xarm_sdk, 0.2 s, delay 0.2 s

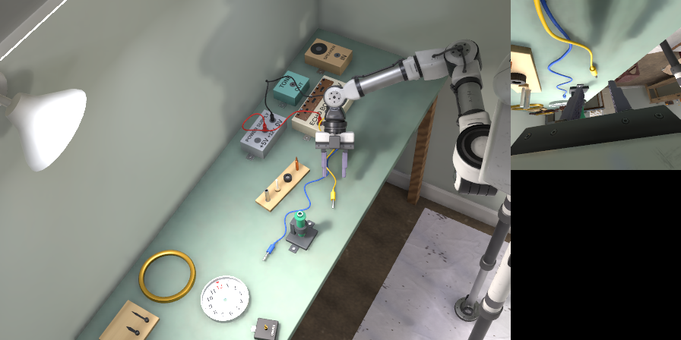R 623 -66 68, -19 69 -70, -96 -27 -1, 45. Base. Camera 288 1021 1669, 28 -52 -81, -93 -35 -10
arm.set_servo_cartesian([622.9, -65.8, 68.2, -179.2, 45.7, -73.5])
arm.set_gripper_position(351)
base.move(0.0, 0.0, 0.0)

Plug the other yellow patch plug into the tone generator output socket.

arm.set_servo_cartesian([617.0, -37.9, 34.0, -179.2, 45.7, -73.4])
arm.set_gripper_position(197)
